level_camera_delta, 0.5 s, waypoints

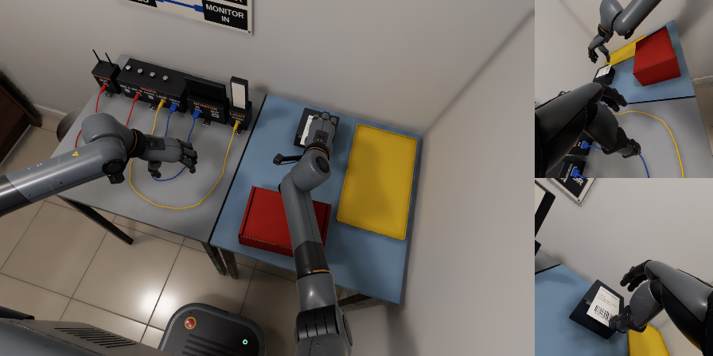R 172 805 517, 14 88 45, 27 -47 84, 62, tips 17 8 123, 27 86 125, 6 86 124, -16 86 121. L -215 789 386, 0 100 1, -96 0 -28, 73, tips 17 -2 124, 28 -91 125, 6 -91 125, -17 -92 121. Base. Camera 950, 4 91 42, 100 -4 0

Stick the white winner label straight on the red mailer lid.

R499524500499499499489t500506500i500495500m500495500r500495500 L500500500500500500501t500500500i500500500m500500500r500500500 B500500500
